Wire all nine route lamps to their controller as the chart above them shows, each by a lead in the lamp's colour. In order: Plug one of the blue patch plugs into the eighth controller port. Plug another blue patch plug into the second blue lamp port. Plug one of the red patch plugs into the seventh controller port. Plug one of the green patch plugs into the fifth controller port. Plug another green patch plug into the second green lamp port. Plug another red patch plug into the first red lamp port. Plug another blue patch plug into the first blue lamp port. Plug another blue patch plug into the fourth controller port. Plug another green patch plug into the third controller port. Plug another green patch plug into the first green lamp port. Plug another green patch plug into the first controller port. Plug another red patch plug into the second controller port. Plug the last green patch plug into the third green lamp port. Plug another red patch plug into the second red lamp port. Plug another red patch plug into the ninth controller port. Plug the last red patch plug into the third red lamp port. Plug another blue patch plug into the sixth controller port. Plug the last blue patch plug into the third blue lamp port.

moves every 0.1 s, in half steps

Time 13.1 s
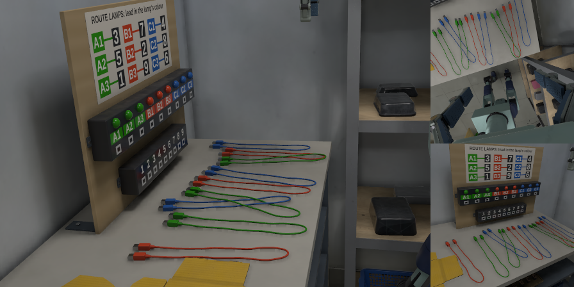C518 R561531596500600500532500595138e630471541

hold
B505501500
B518502500
B531503500
B537504499
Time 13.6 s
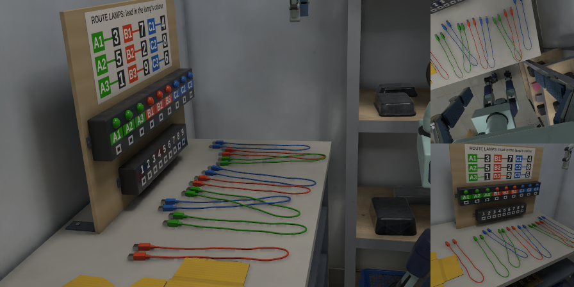C518 R552531598499600500532500595138e623471543

B531504499
B517502500
hold
hold
hold
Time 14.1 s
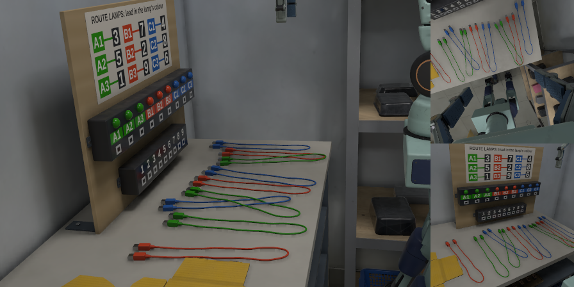C518 R546530599500600500532500595138e615471545

hold
hold
hold
R500502500
R500510500e500510500
R500522500e500524500
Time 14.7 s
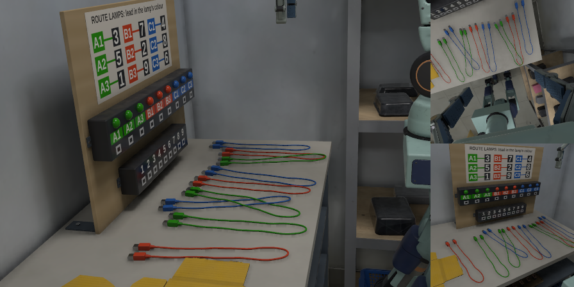C518 R546532599500600500532500595138e615472545

R500536500e500536500
R500546500e500540500
R500552500e502540499
R500546500e500540500
R500542500e500542500
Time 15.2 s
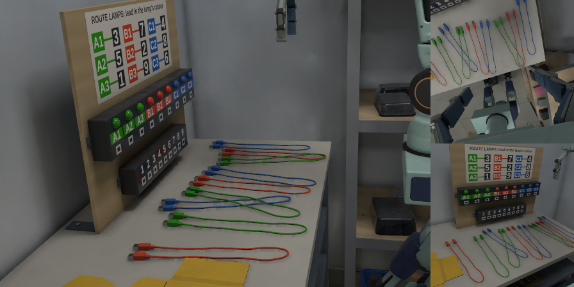C518 R546544599500600500532500595138e615482545

R500538500e500542500
R500540500e500542500
R500542500e500542500
R500542500e500542500
R500542500e500542500
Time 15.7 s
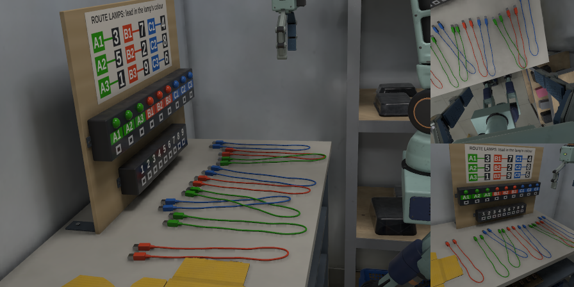C518 R546555599500600500532500595138e615494545

R500540500e500540500
R500540500e500540500
R500536500e500540500
R500530500e500540500
R500520500e500532500
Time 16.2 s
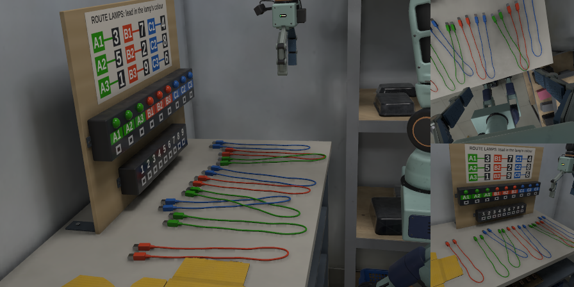C518 R546565600500600500532500595138e615505545

hold
R500500500
hold
hold
R487518500502502506460
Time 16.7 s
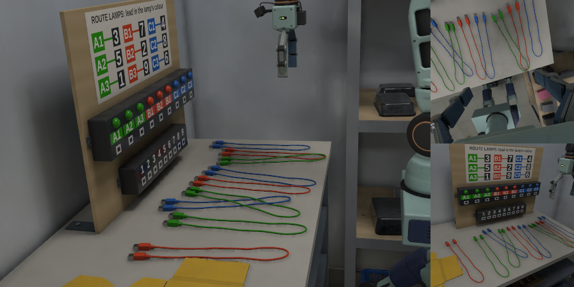C518 R546566599500600500532500595138e615507545

R471536502504502511460
R456554503506504517460
R447566507508504521460
R443572506509504524460
R441574507510506526460
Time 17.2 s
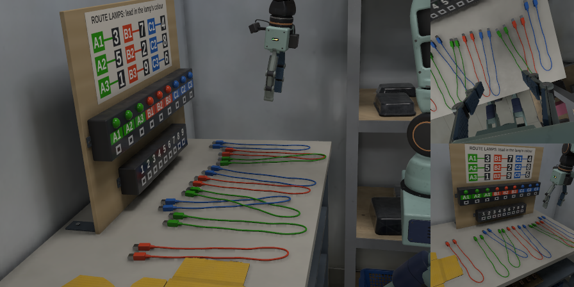C518 R534581601484598506535500594086e616506544

R441574507512506526460
R439576508512506526460
R439576508512506526470
R441574507512506526500
R441574507512506526500
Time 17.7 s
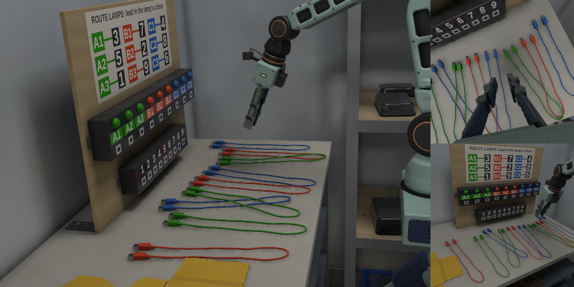C518 R518602603463591517541500591027e613507546

R441574507512506526500
R444568505511506524500
R453558505509504520500
R464546507507502512500
R477534508
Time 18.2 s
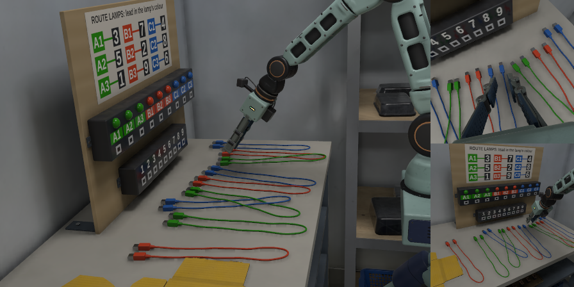C518 R504619604448581526545500590027e603510552

R489518504
R496504501
hold
hold
R492514507
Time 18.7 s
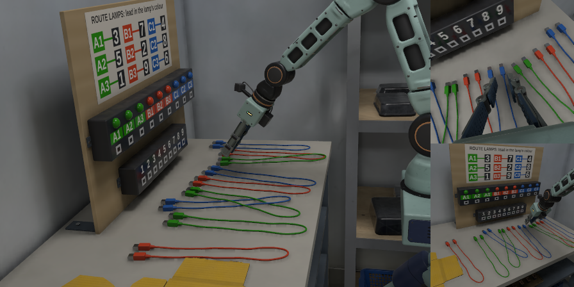C518 R502621605447581526545500590027e600511553

R483526511
R475536513
R475536513
R477534513
R480528509
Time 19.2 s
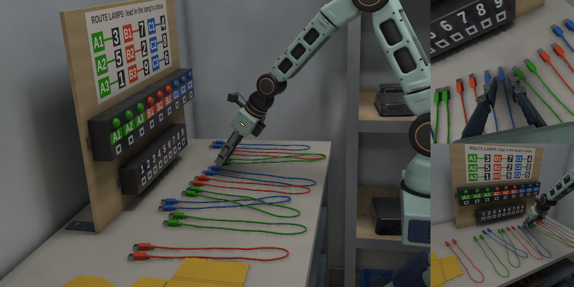C518 R496630608448581526545500590027e592515559

R484524508503500501500
R488522507
R493512505
hold
hold
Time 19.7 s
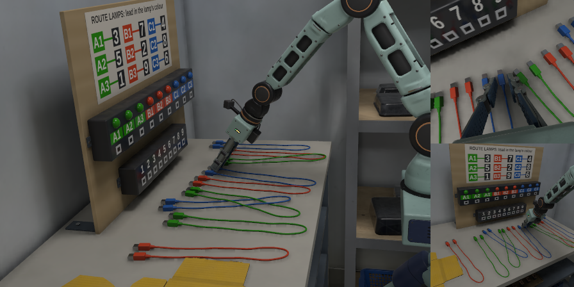C518 R493634610447581527545499589027e587518560

hold
R500500500500500500473
hold
hold
hold
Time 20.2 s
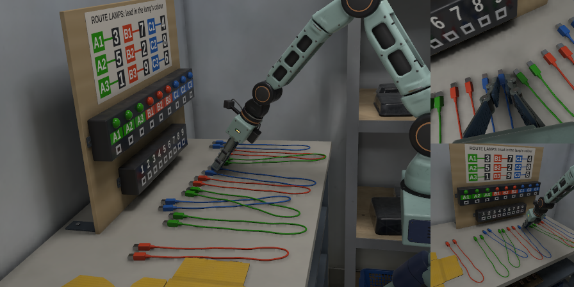C518 R494634610447580527545499590014e587518560

hold
hold
R500496500
R501480497
R503460497
R503440501500492500500
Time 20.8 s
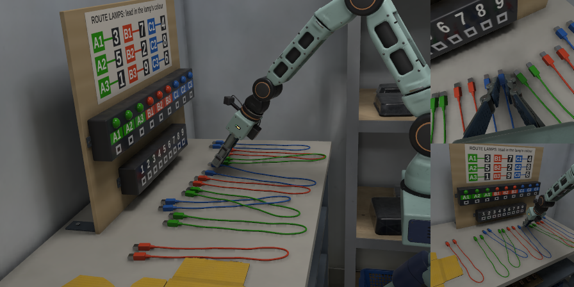C518 R494631609447580527545499590014e590516559

R493432511500484500500
R466448534498482501500
R438472551498482501500
R432492546500484500500
R440496528501488502500
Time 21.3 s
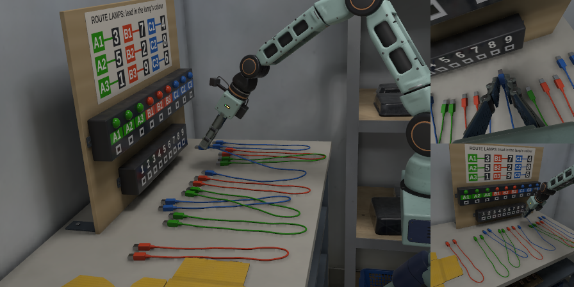C518 R483618618444581518530500595014e591519570

R453496517501494502500
R466500511
R481500505
hold
hold
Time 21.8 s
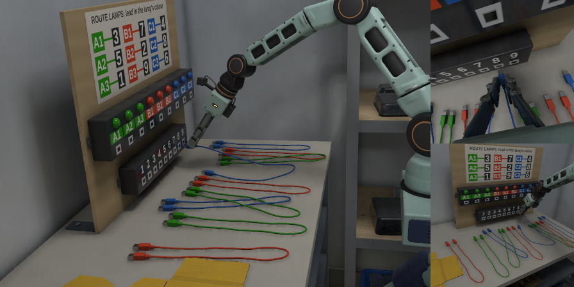C518 R475618620444581517528500596014e586524573

hold
R492500501
R482500504
R479502506
R481500505
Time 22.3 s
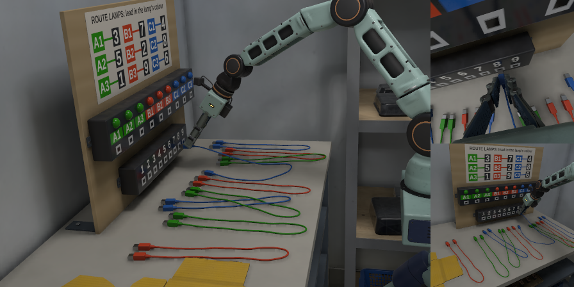C518 R472618621444581517528500596014e584525574

R481500505
R475500507
R475500507
R471502508
R477500506
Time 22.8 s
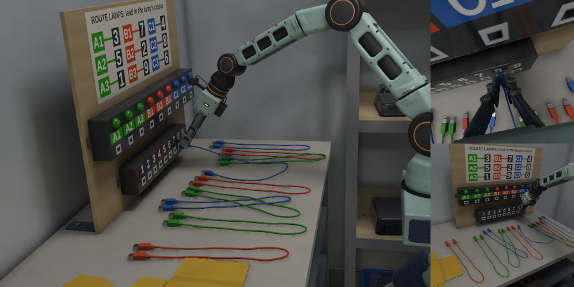C518 R470618622445582516528500596014e580528575

R479500506
R486500503
R494502502
R496500501
hold
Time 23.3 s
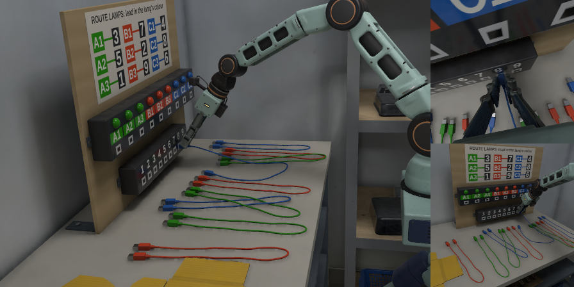C518 R470618622444581517528500596014e581527574

hold
R494500502501500502513
hold
hold
hold
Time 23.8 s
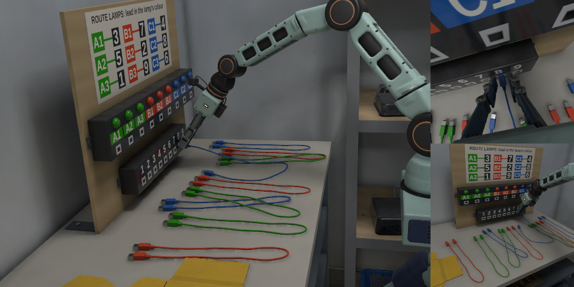C518 R469618622444581517528500596027e581527575

R508492497
R517476494
R532462488500506500500
R542454480500514500500
R549470461500518500500
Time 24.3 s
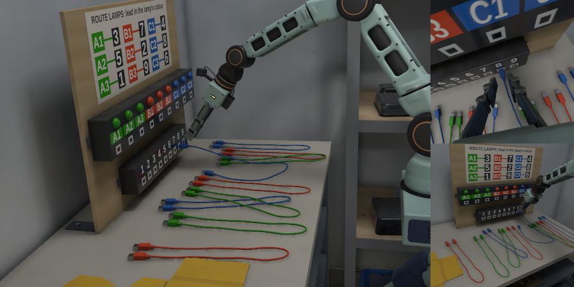C518 R477610619444580521534500594027e587521569

R555502441500522500500
R556524431500524500500
R558530426499522498500
R557528428499522498500
R554528431499522498500
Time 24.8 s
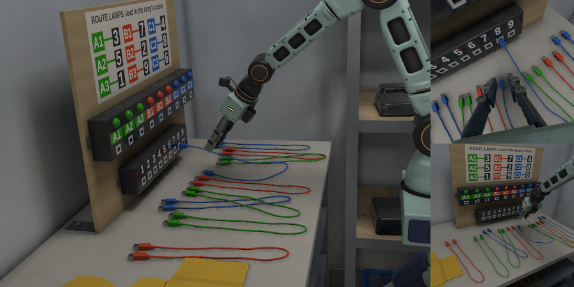C518 R492616600449580532553500585027e594512548

R538526448499518498500
R516526473499510498500
R501522491499504498500
R499512498
hold
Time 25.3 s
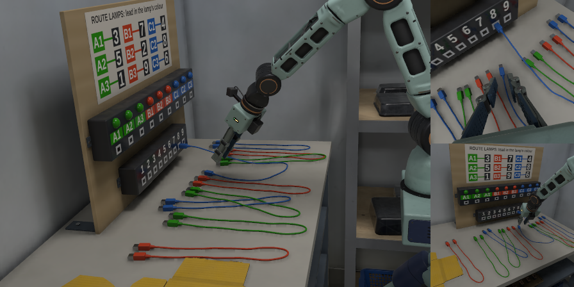C518 R496621594452581535559500581027e593512540

hold
hold
R486520507500502500500
R476538515500504500500
R473546519
R475540520500502500500
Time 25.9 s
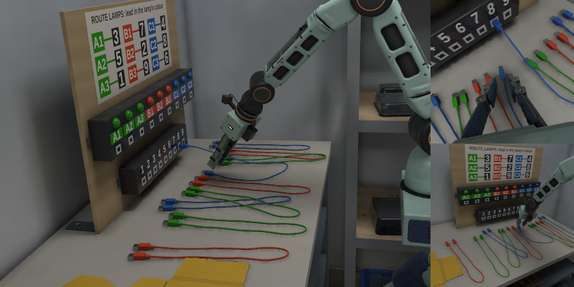C518 R492628597453581535560500580027e585515541

R480536516
R483530513
R490518508
hold
hold
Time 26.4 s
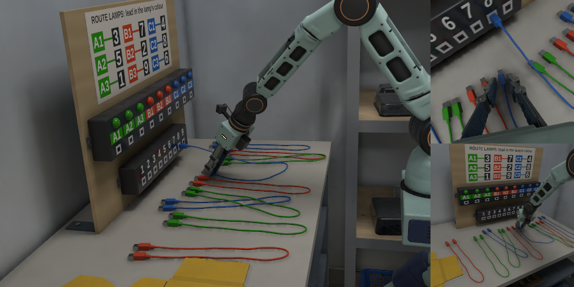C518 R488634600453581536560500580027e578519543

hold
hold
R500500500500500500473
hold
hold
hold
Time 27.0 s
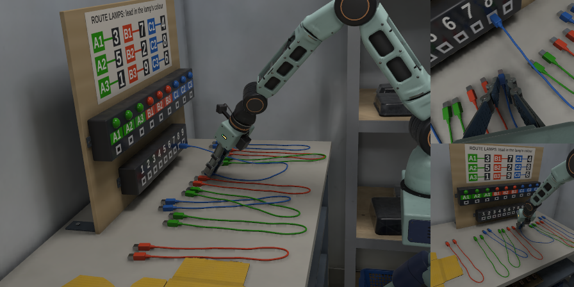C518 R488634600453581536560500580014e578519543

hold
hold
R500496500
R503478497
R505456496
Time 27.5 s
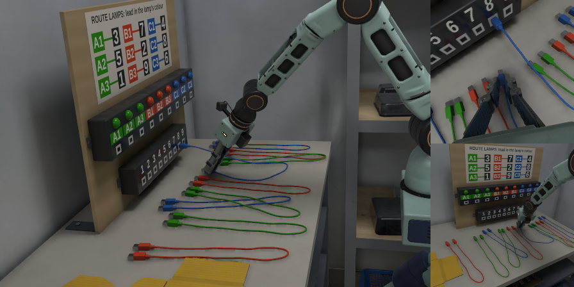C518 R488631599453581536560500580014e580518543

R507432502500494500500
R509420514500488500500
R508422540500484500500
R504430564500482500500
R500432577500482500500
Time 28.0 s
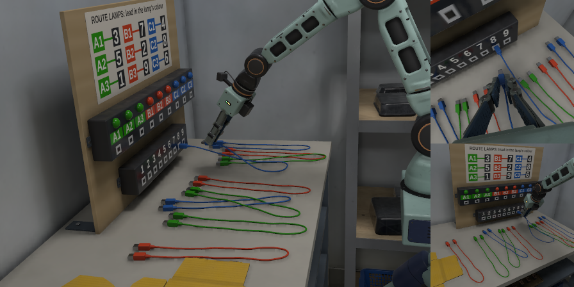C518 R490611610449581530550499587014e594513552

R502430580500482500500
R504430581500482500500
R504432581501482502500
R504430580501482502500
R500434577500484500500
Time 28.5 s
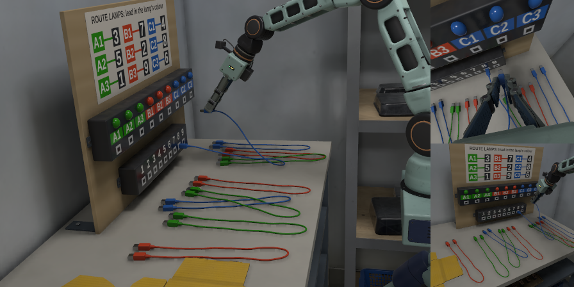C518 R491591631445581521535499594014e599515565

R481452564500486500500
R458476543501488502500
R454494525503492501500
R462500512
R477500506
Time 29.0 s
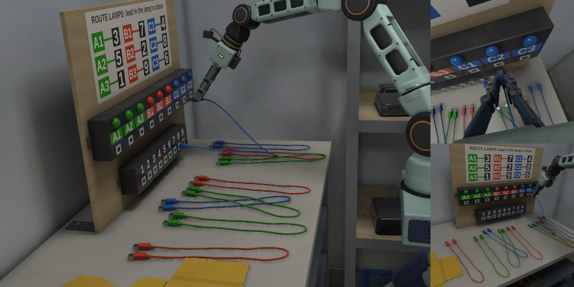C518 R482586640444581517527499596014e592522576

hold
hold
hold
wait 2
R492500503
R483500506
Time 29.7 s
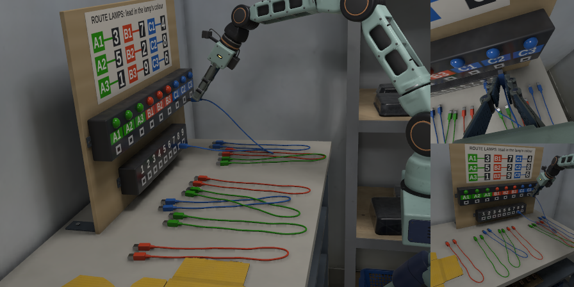C518 R481586641443581517527499596014e591523576

R479502506
R479500506498500501500
R479498506
R475500507
R475500507
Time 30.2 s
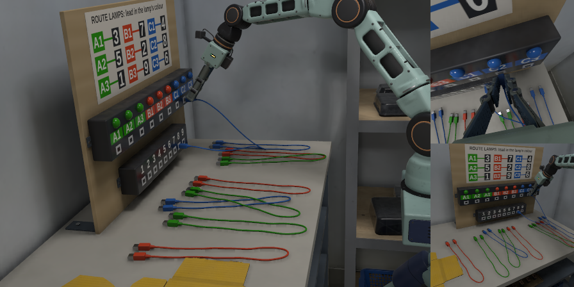C518 R477586642444582516527500596014e586527579

R471500508503502503500
R477500506
hold
R487500505
R494500502
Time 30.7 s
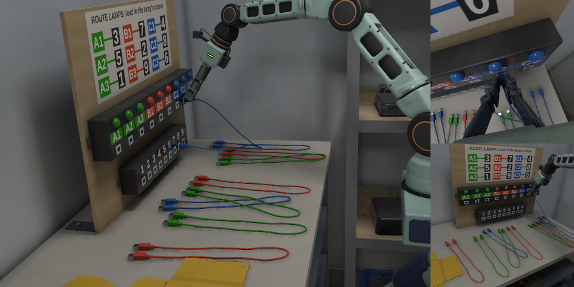C518 R476586642445582516528500596014e584528579

R496500501
hold
hold
R494500502501500502513
hold
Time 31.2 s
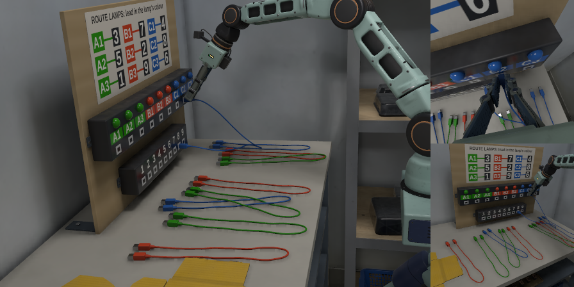C518 R475586642444581517528499596017e585527579

hold
R502500499
R508490497
R519474495
R530462483
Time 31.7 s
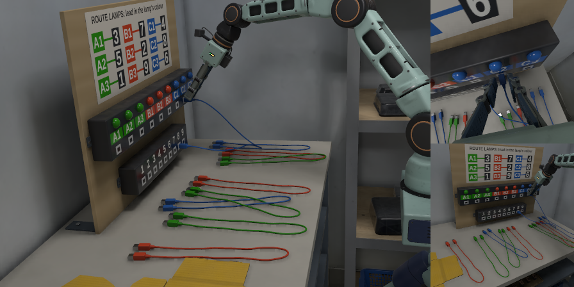C518 R477584642444581517528499596027e587526578

R538458465
R538478441500502500500
R530508419
R520528403
R519532401499502498500
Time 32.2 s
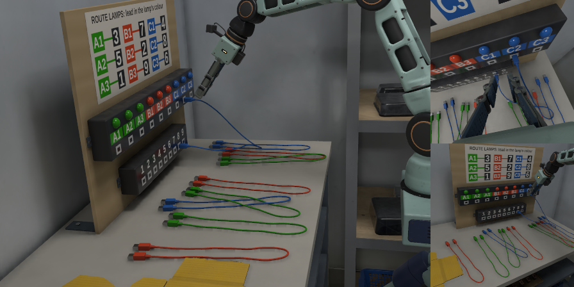C518 R485581624443580518529499596027e598514564

R520532403
R521534401
R520534403498502501500
R519532401
R519534401499502498500
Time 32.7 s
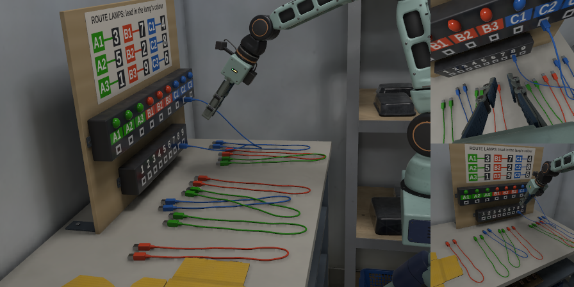C518 R491590597443580519531500595027e607508549

R520536403
R514550416
R503572439
R493590464499502498500
R485594488
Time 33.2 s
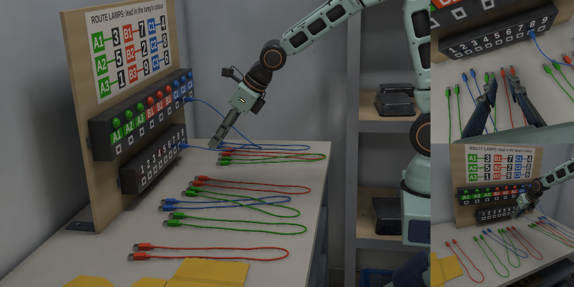C518 R493607578444581520532499595027e607508545

R482582502
R483560506498500501500
R487532505
R494512502
hold
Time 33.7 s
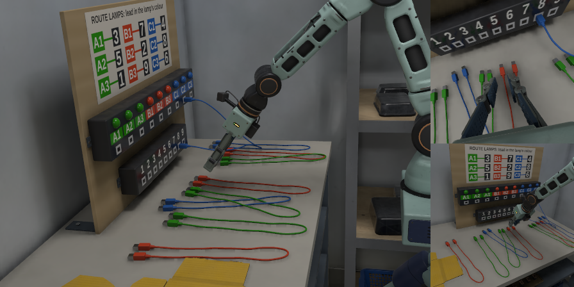C518 R489621578444581519533500595027e596511548

hold
hold
R486518507500502500500
R473538512500504500500
R468546512
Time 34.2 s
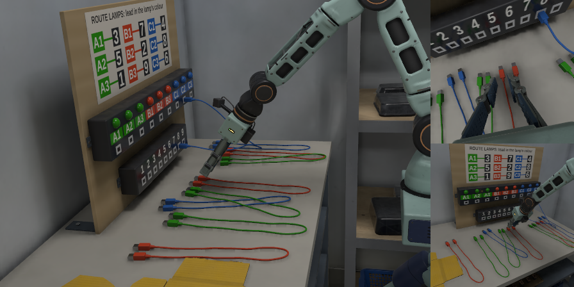C518 R485627580445581520534500594027e591513549

R472542510
R476534509
R479530508
R489516504
hold
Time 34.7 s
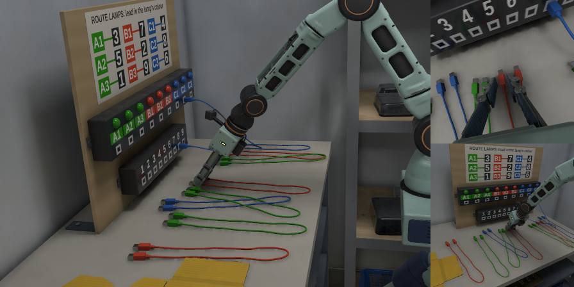C518 R480634582445581520534500594027e582518550

hold
hold
R500500500500500500473
hold
hold
hold
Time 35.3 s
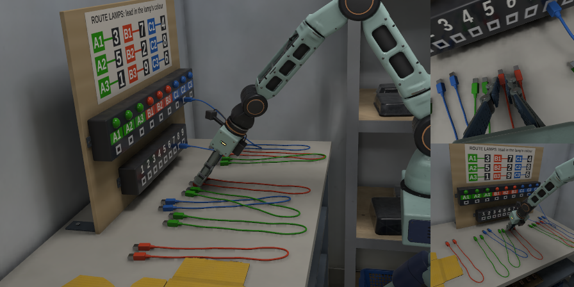C518 R480634582445581520534500594014e582518550

hold
hold
R500496500
R502478499
R504454499
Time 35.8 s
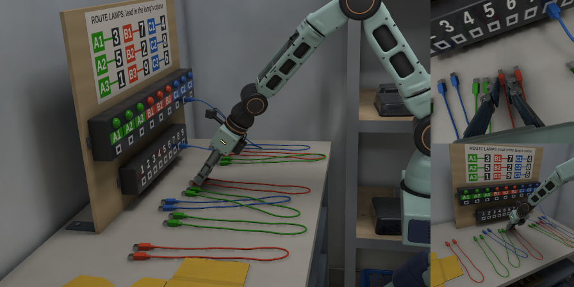C518 R481632582444581520534500594014e583517550

R506432498
R506416500500498500500e555478512
R508406510
R512404527500496500500
R516420554
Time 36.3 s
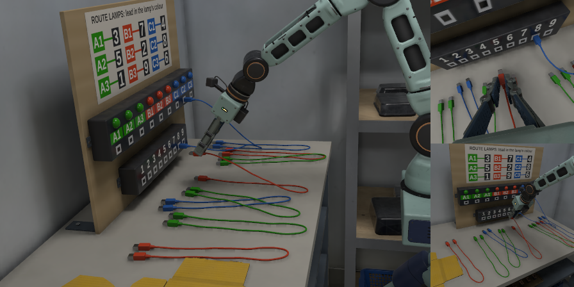C518 R483611583444580520533500594014e598511552

R518440579500496500500
R512468591500496500500
R502496593500496500500
R481540571500496500500
R462574542501496502500
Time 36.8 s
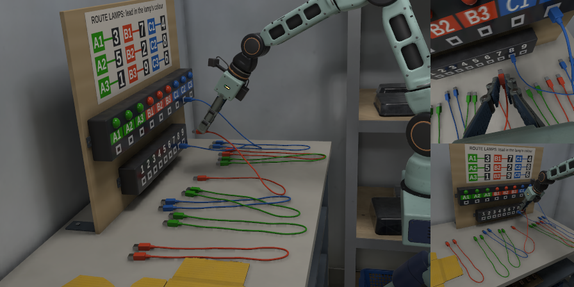C518 R484604606444581517529500596014e598514563

R457576522
R462560512
R465536509
R467518508500498500500
R481508505
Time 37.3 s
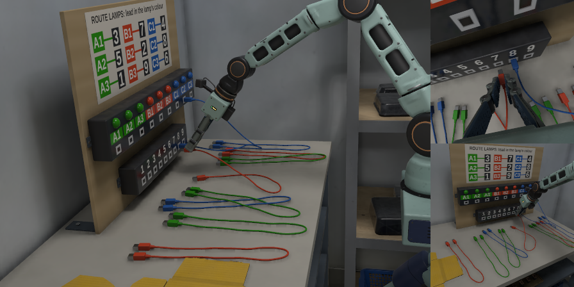C518 R474618611443581517528500596014e587522571

hold
hold
hold
R491500503
R482500504499500498500
